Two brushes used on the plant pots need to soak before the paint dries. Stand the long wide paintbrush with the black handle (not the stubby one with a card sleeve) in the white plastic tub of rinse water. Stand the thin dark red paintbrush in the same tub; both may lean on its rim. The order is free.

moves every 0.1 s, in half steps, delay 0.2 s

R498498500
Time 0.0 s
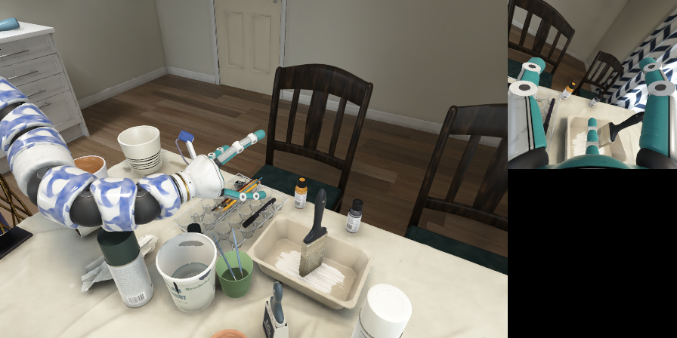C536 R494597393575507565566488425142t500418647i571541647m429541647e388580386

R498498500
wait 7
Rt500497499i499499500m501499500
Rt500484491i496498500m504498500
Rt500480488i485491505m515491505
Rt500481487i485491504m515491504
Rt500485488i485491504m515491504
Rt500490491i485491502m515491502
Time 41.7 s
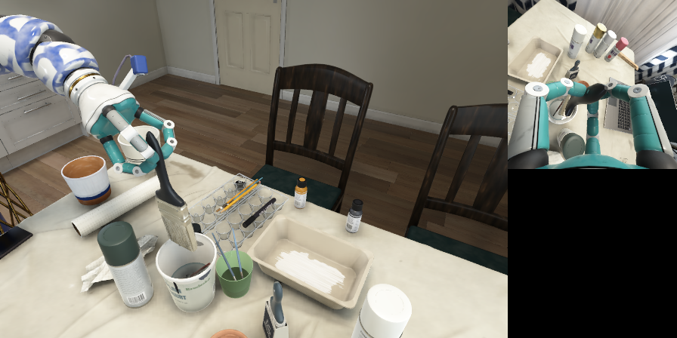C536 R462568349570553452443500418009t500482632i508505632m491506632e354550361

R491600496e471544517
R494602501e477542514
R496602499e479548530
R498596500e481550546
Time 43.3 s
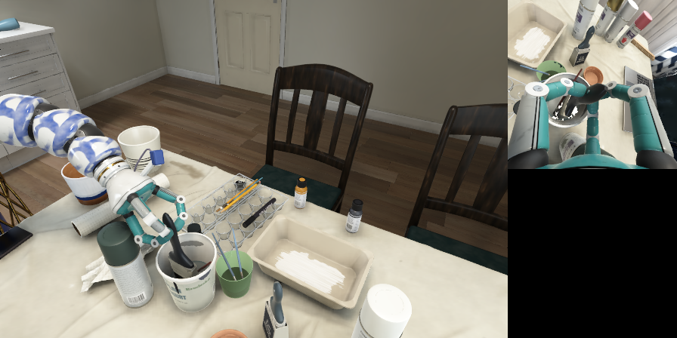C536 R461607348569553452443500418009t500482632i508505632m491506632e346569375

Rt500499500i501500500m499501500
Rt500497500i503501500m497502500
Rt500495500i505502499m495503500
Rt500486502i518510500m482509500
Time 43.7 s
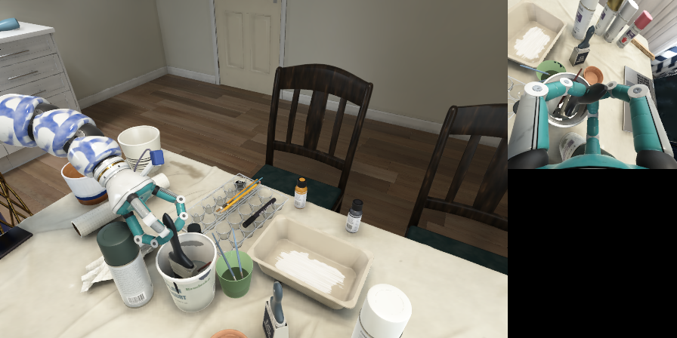C536 R461607348569553452443500418011t500480632i508506632m491507632e346569375

Rt500489500i516509500m481510500
Rt500496500m482509499
Rt500502499i504502500m488505499
Rt500503500i501500501m493503500
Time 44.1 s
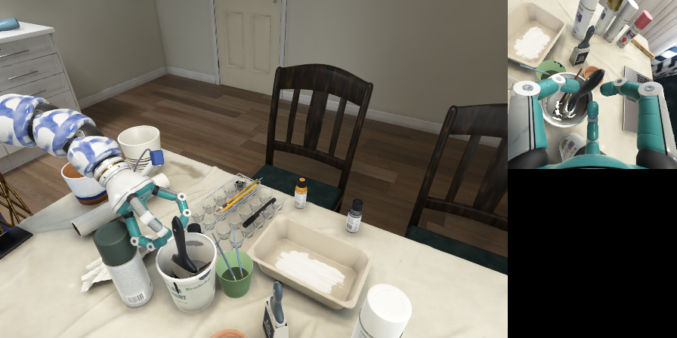C536 R461607348569553452443500418038t500469633i521513632m478513632e346569375

Rm498501501
R498500500m501500501
R497498503m503499501
R489486507m504498501
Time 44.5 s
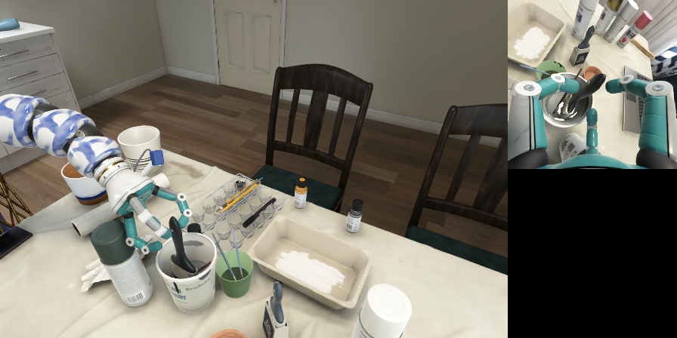C536 R461607348569553452443500418048t500471633i525515633m467518632e346569375

R483470513m505497501e486488493
R477454516m505497500e481484490
R474446521e480480493
R472438521e479480497
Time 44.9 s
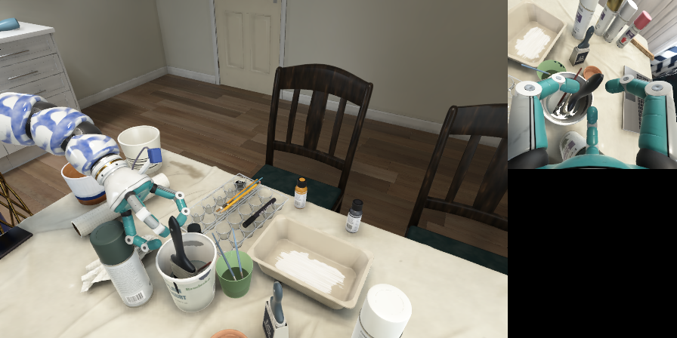C536 R459605349569554452443500418044t500471633i525515633m472516633e344567374

R468432522m501500500e479478499
R464416528e477472498
R456404532e475466498
R456406532e477466500
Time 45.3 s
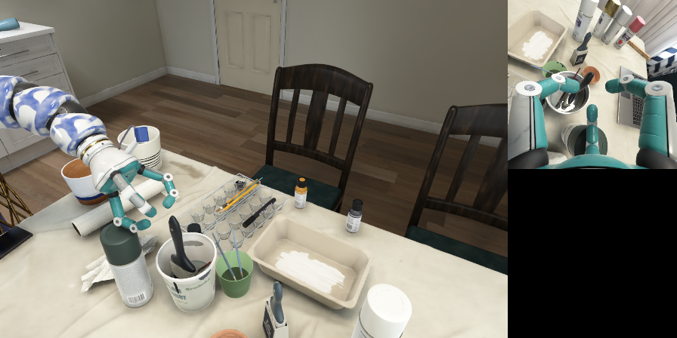C536 R455594352570553452443501418042t500471633i525515633m474515633e340564374

R462416528e484470500
R478444520
hold
hold
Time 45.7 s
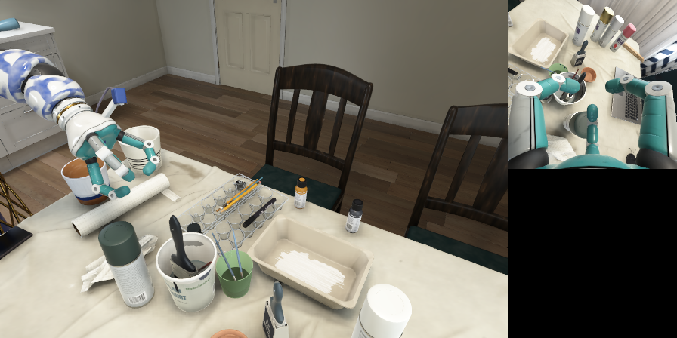C536 R447579357570553452443501418042t500471633i525514633m475515633e336558374

hold
hold
hold
hold
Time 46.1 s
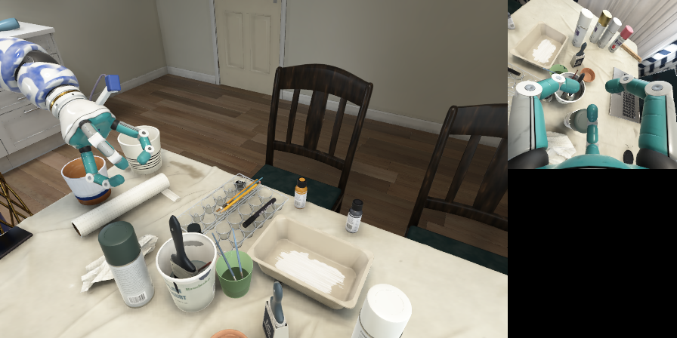C536 R447577358570553452443500418042t500471633i525514633m475515633e336558374

R499498502
hold
hold
hold
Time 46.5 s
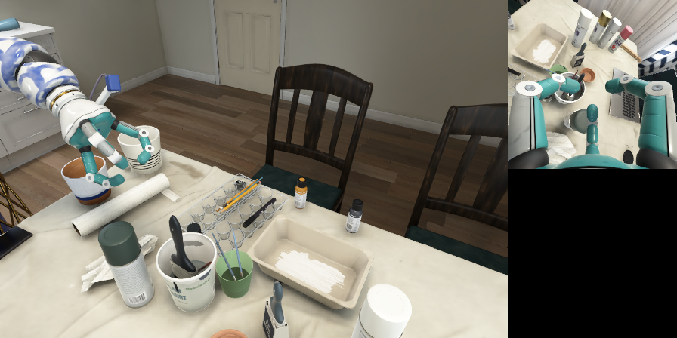C536 R447577358570553452443500418042t500471633i525514633m475515633e336558374

hold
hold
hold
hold
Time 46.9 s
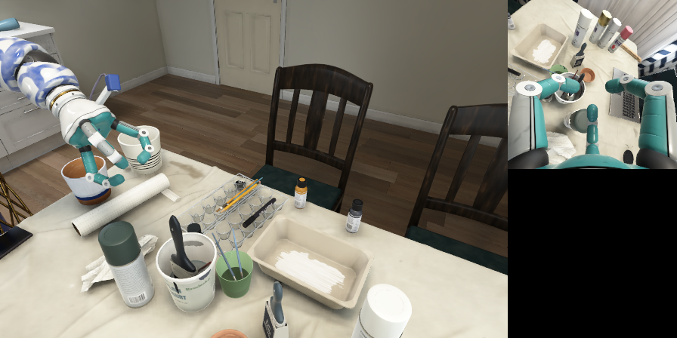C536 R447577358570553452443500418042t500471633i525514633m475515633e336558374

hold
hold
hold
hold
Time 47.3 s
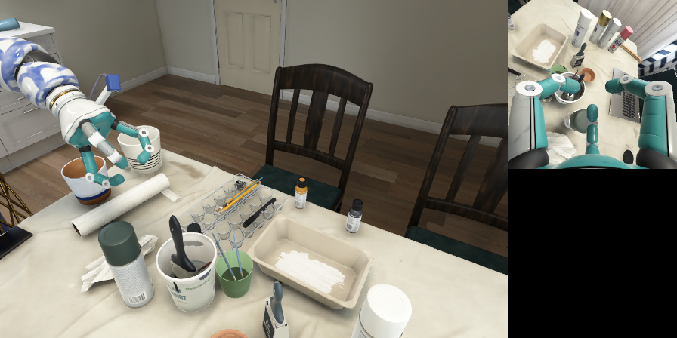C536 R447577358570553452443500418042t500471633i525514633m475515633e336558374

done
